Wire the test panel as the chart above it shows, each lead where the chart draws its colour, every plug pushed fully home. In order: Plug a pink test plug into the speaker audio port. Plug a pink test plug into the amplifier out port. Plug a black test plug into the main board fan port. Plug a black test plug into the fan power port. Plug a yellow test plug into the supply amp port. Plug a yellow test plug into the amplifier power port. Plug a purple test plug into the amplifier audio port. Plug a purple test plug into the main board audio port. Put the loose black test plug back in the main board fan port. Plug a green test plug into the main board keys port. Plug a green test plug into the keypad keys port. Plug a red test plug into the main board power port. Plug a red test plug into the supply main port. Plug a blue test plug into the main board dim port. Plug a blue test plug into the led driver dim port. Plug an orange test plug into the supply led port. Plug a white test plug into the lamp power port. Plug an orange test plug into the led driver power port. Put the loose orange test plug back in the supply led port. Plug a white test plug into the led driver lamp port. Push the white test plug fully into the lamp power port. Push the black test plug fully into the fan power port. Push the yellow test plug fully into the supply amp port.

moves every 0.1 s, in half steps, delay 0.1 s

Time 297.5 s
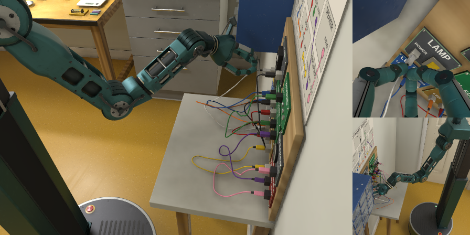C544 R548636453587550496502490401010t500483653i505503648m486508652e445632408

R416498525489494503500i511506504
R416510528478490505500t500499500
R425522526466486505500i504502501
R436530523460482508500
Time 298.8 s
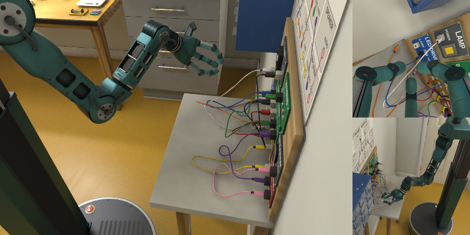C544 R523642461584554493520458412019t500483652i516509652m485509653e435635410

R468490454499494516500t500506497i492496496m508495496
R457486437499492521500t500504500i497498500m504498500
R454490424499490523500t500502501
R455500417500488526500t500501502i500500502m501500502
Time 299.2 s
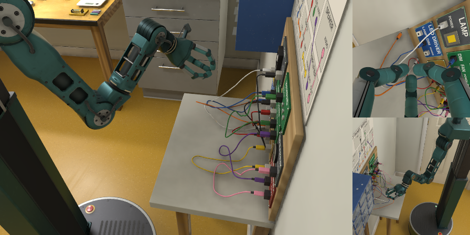C544 R514640449576564498531461413009t500487652i511506651m489506652e433637404

R467518418499488528500t500503501i498499501m502499501
R480534419499490528500t500504498i496498498m505497497
R497554425497490527500t500509495i488493494m512493493
R511566434498490525500t500501499i499499499m502499499
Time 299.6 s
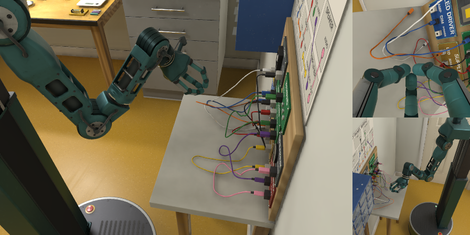C544 R509648432562578504545468417000t500491651i508504651m493504651e433638396

R525574449499492521500t500505498i495497497m506497497
R536576466500494514500t500510496i489494493m512493493
R546576487500498507500t500512494i485492491m515491490
R553572503i486492491
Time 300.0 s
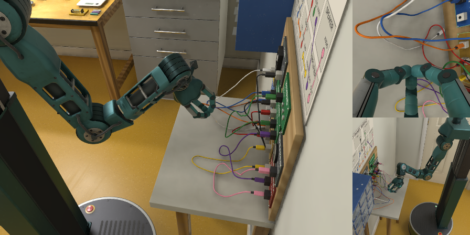C544 R517666424553585507553474419000t500493651i506504650m494503651e436637394

R550558515497500501500t500497502i502501503m497502502
R546544524
R538530529i502501502
R534522529
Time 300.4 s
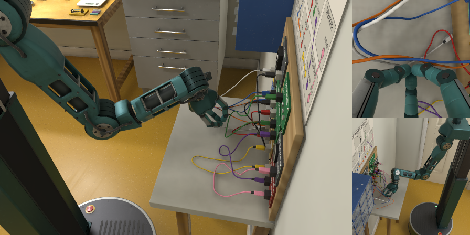C544 R527675429552585506553473419003t500490653i508505653m491505652e442635396

R527518524
R520518520
R510522514
R506522509
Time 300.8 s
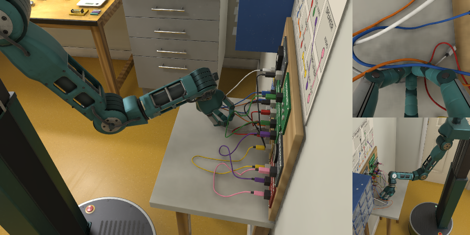C544 R531679433553585506553473419004t500490653i509505653m491505652e446633398

R502520504
R501512503
R498510499
hold
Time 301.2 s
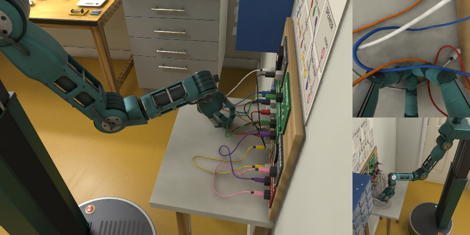C544 R531681434553584506552473419003t500492652i509505653m492505652e446633398

Rt500498501i500500499
Rt500497501
hold
hold
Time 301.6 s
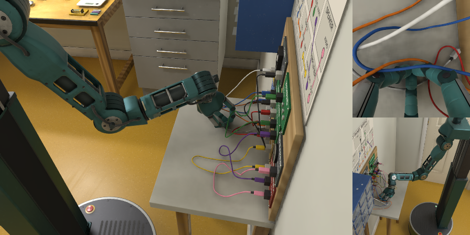C544 R531681434553584506553473419002t500492652i509505652m492505652e446633398

Rt500496502
Ri500500501
hold
Rt500495502
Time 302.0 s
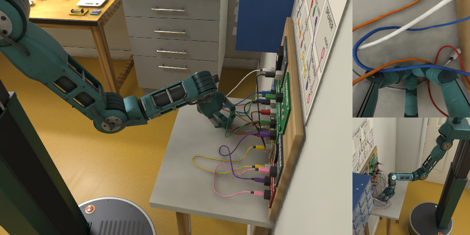C544 R531681433553584506552473419003t500492652i509505653m492505652e446633398

hold
R495508497m499501501
R487508494t500495503
R477508488t500495503
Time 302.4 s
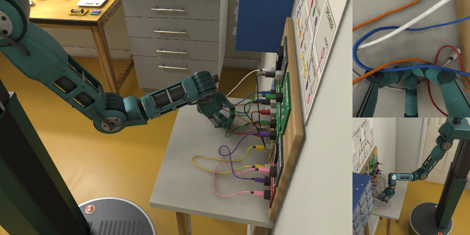C544 R530681433554584506552473419003t500491652i509505653m492505652e445633398

R468508483t500494503
R463508479
R461508480
R461508480
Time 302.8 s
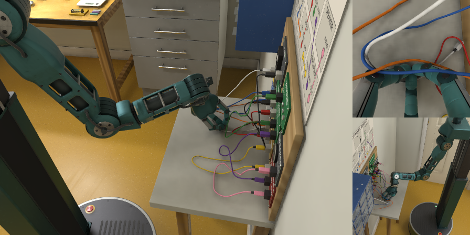C544 R523680429554584507552473419004t500490652i509505653m491505653e439636396

R462508481
R461508480t500494503
R460508477
R459508479
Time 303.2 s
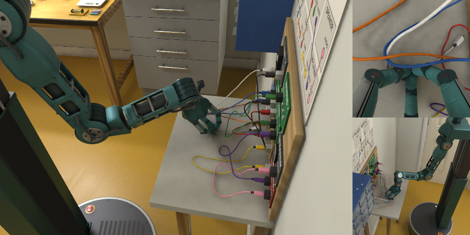C544 R517680426554584507552473419004t500490653i509505653m491505653e432638393

R457510478m500500499
R457510478
R457508478
R454508478m500500501
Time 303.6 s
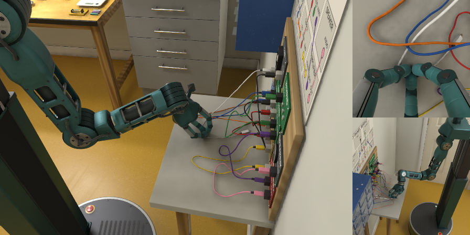C544 R508680421554584507552473419004t500490653i509505653m492505652e424640391

R457508478m500500501
R459510479
R462508481
R472500487
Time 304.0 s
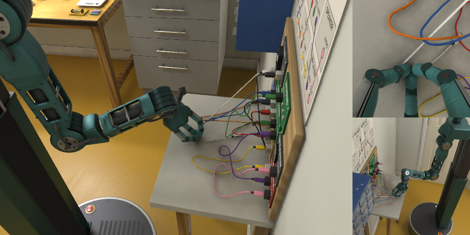C544 R503680419554584507552473419003t500490653i509505653m492504652e417641389

R484490492t500495502m499501501
R500474500t500496501
R515462507t500499500
R517466511t500502499
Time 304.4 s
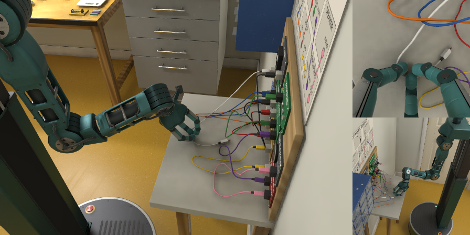C544 R502675418553585506553473419007t500485655i509505653m491505653e419641390

R514476509t500504498m500500499
R505486503t500504498
Rt500503499
hold
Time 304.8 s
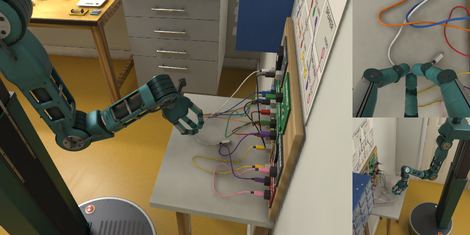C544 R504672419553585506553473419004t500489653i509505653m491505652e421641390

hold
hold
hold
R502502501
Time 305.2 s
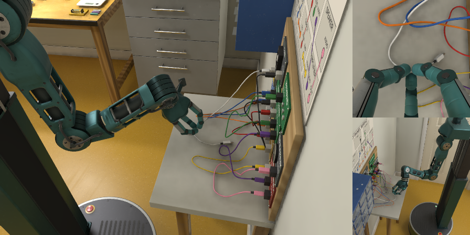C544 R504672419553585506553473419004t500490653i509505653m491505652e421641390

hold
hold
hold
hold
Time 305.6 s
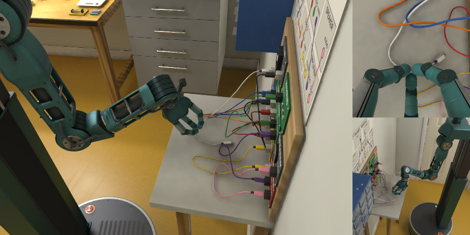C544 R504672420553585506553473419004t500490653i509505653m491505652e422640390

hold
R497488508
R494474517
R493460533500508500500
R492456550500518500500
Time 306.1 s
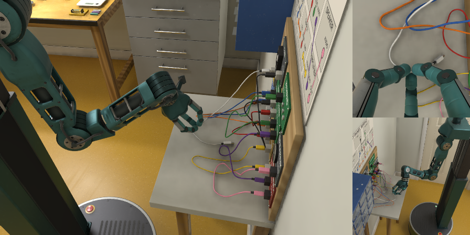C544 R503669422553585506552473419004t500490653i509505653m491505652e423640391

R498466563500532500500
R502480568500542500500
R503492556503538499500
R503496540503528499500
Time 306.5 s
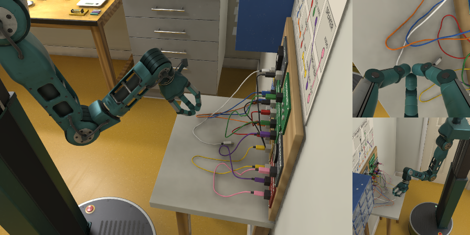C544 R503662435553585492531473409004t500490653i509505653m491505652e426639397

R501500517
R501498506501504498500
hold
R498500499500500500500
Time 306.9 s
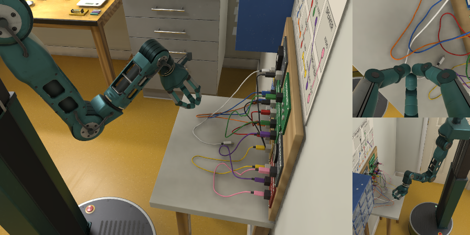C544 R503662438552584488522473406004t500490653i509505653m491505652e427639398

R500502500
R506510502
R511520505
R521534508
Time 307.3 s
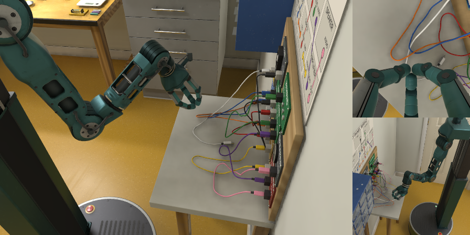C544 R504664439552585488522473406004t500490653i509505653m491505652e427639398

R528544513
R528550513
R525550513
R520544510
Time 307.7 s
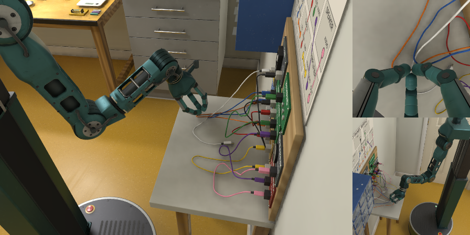C544 R510674441552585488522473406004t500490653i509505653m491505652e429639399

R511536505
R506528502
R503522499
R500514504
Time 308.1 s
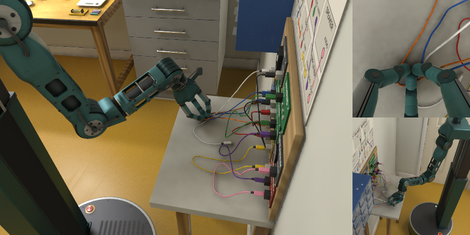C544 R512680442552585488522473406003t500491652i509505653m491505652e430638399

R495510511
R489508521
R484508530
R480508535t500496501m499500501
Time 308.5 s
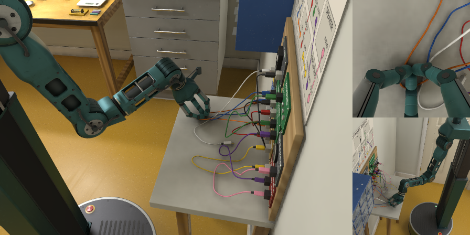C544 R510681446553584488522473406002t500493651i509505653m492505652e429638401

R480506539t500495502
R479506541m499501502
R482506540t500495503
R483508541t500494503
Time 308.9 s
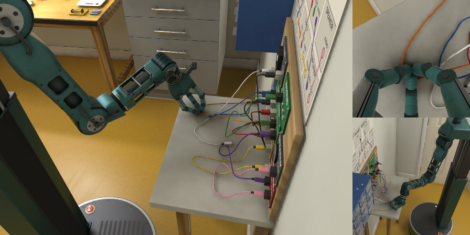C544 R507681454553584488522473406002t500492651i509505653m493504652e430638403

R484508544
R481508549m498501501
R477508552t500494503m497502501
R474508550t500493503
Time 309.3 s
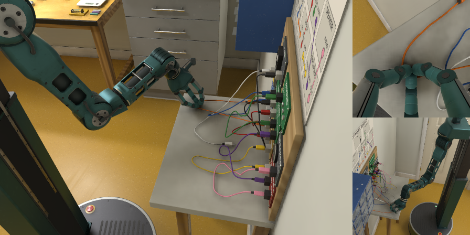C544 R506681462553584488522473406002t500492652i509505653m493504652e431636408

R485504535
R498494515t500492503
R510482499t500492503i501500499m497502501
R521468489500498496500t500494502m499501500
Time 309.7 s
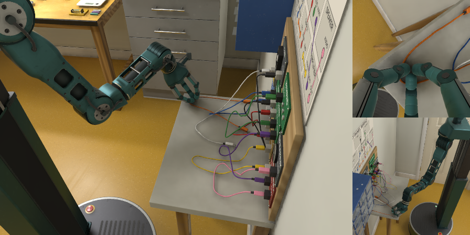C544 R504679466552584488522473406008t500485654i509505653m490506653e432636410

R530460486499496487500t500500499i502501500m499501499
R541464483495492473500t500501498i503502500m498501499
R553470484493488462500t500502498
R557478484493486455500t500498499i505503500m496502500
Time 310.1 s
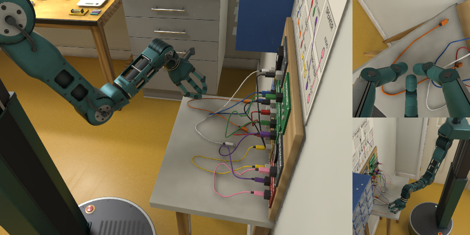C544 R515671463570571490522465409012t500485653i512507652m488507652e432636408

R556484486494486456500t500499499i503502500m498501500
R542488489495488466500t500496500i504502500m496502500
R529492492496492476500
R514496497499496487500
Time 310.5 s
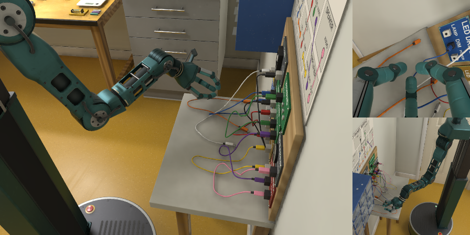C544 R523668461584554493520458411019t500482652i515509652m485509652e430637405

hold
R500500500
hold
R499500502500502500500t500503500i498499500m502499500
R489496510500506500500t500505500i496498500m504498500
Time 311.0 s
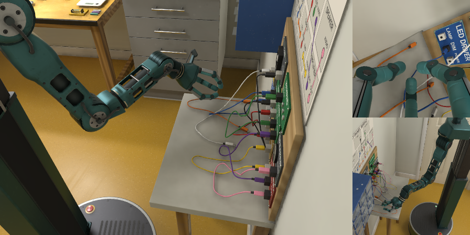C544 R524668461585553493520458412021t500482653i516509652m484509652e430637405

R481490519500510500500t500505500
R490486527500516500500t500505500i496498500m504498500
R509484531500522500500t500505500i496498500m504498500
R534494521500520500500i496498500m504498500
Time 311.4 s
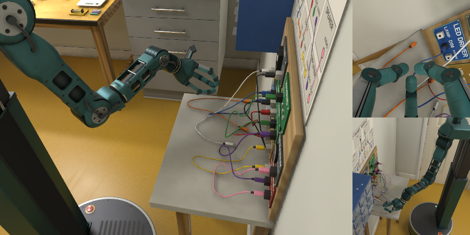C544 R523665466583553482508458410008t500489653i511506652m489506653e432636411

R552510507500514500500t500504498i496498498m505497498
R558524494500508500500t500501500i499499500m502499500
R552532488
R547536485i500500501
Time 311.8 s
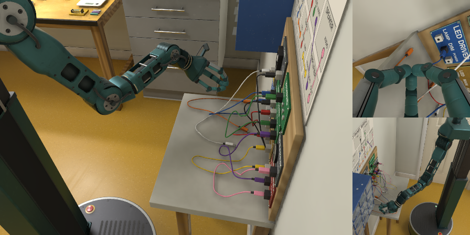C544 R534669465582553478503457410004t500491652i509505652m491505652e440631416

R542534486
R534526491
R523518493
hold
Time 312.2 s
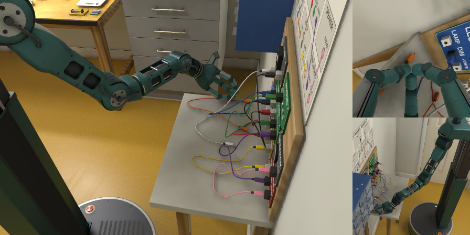C544 R542675463582553478503457410004t500490653i509505652m491505653e445629417

R501502498
hold
hold
R511496497
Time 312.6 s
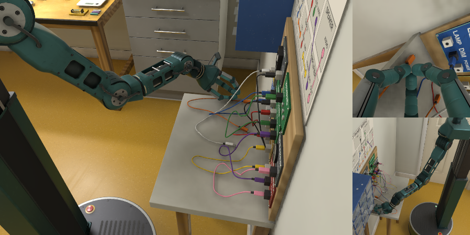C544 R541675463582553478503457410004t500490653i509505652m491505653e445629417

R523492493t500497500i502501500m498501500
R532490490t500495500i504502500m496502500
R536496487t500498500i502501500m498501500
R531506489502502501500t500494500i506503500m494503500
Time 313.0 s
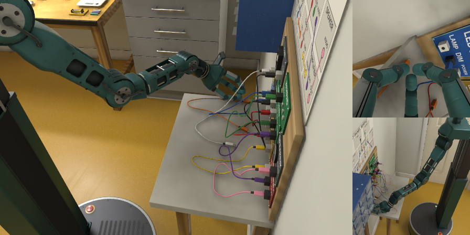C544 R548674461582553478503457410010t500487653i511506652m489507652e449626418

R520514494t500494500i505503500m495503500
R510520499
R504522500
R500520500
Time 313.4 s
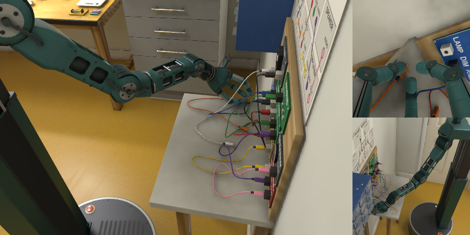C544 R550679460582553477502458409021t500481653i516509652m484509652e452624419

R499514497t500504500i498499500m502499500
R500508500t500502499i498499499m502499499
R500508500t500505498i494497498m506496498
R499508502t500504500i497498500m504498500
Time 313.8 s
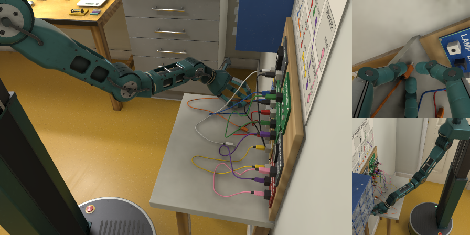C544 R551680460582553478502458409015t500484652i514508652m486508652e453624419

R497508501
R497508501499500502500t500497501i498499501m498501501
Rt500501499i499500499m502499499
Rt500504498i495497497m506497497
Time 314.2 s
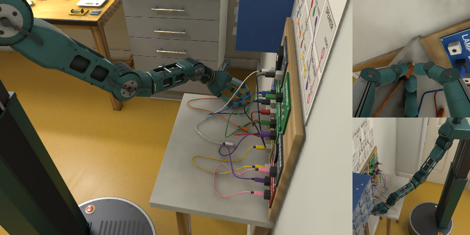C544 R550680460582553478502458409011t500486652i511506652m488507652e453623420

Rt500505498i495497497m507496497
hold
R497506498
R494498498
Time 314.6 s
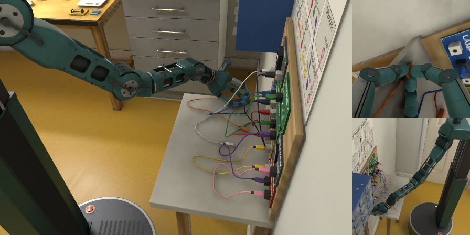C544 R550680460582553478502458409006t500486652i506504649m489507652e453623420

R490488501
R486472503i501501500m505497497
R483464504t500502499i503502501m503498498
R489474503
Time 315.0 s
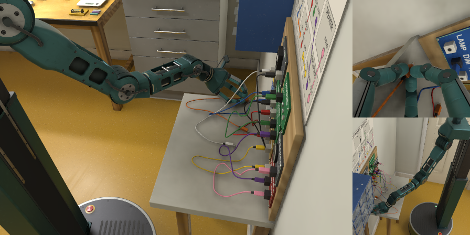C544 R547675461582553478503458409008t500486652i508504650m488507652e450626418

hold
hold
hold
R496490500t500504499i499499500m504497498
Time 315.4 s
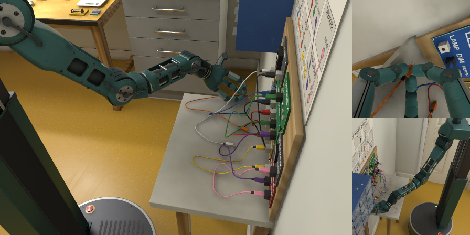C544 R547675461581553477503458409009t500486652i509505650m488507652e449626418

R487476501t500505498i497498499m506496497
R476464501501500498500
R464456501504500498500t500505498m507496497
R450460490506498499500t500506497i498499499m508495496
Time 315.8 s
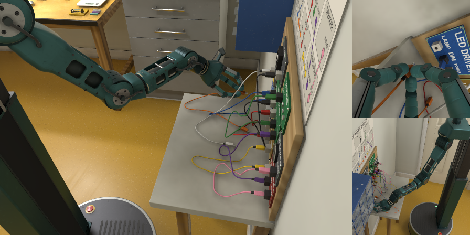C544 R541667461582553479503460409006t500486652i506504649m488507652e445629416

R440464479508498498500t500507497i497498498m509494495
R439472462511498497500t500509496i495497497m511494494
R448478448512498496500t500510495i495497497m512493493
R469488436512498496500t500511495i495497497m514492492
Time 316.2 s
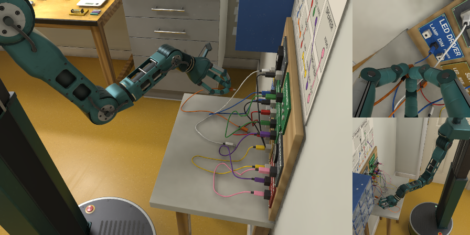C544 R530661454583553485504466406003t500487652i503502647m489507652e432637406

R494498430512498496500t500512494i495497496m515491491
R521506433509498496500t500510495i497499498m513492492
R543512442506498499500t500508496i501501501m510494494
R563516457503500499500
